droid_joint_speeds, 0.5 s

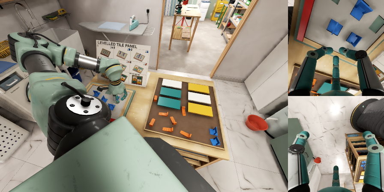R joints -9 101 12 114 -113 107 82, 345 -476 267, 0 0 -100, 0 100 0, 142, tips 0 -82 147, 71 41 147, -71 41 147. L joints 58 99 -88 126 -128 78 103, 240 498 85, -2 5 -100, -8 100 5, 19, tips 0 18 146, 15 -9 146, -15 -9 146. Torso joints 490. Base. Head 50 50. Camera 73 59 641, 42 49 -77, 76 -65 0

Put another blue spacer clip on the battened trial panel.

[0.01, 0.00, 0.00, 0.00, 0.00, 0.01, 0.00, 0.00, 0.000, 0.000, 0.000, 0.000, 0.000, 0.000, 0.000, 0.000, 0.000, 0.27, -0.75, -0.02, 0.12, -0.30, 0.56, -0.67, 0.87, 0.000, 0.000, 0.000, 0.000, 0.000, 0.000, 0.000, 0.000, 0.000, -0.001, 0.000, 0.000, 0.000, 0.00, 0.00]
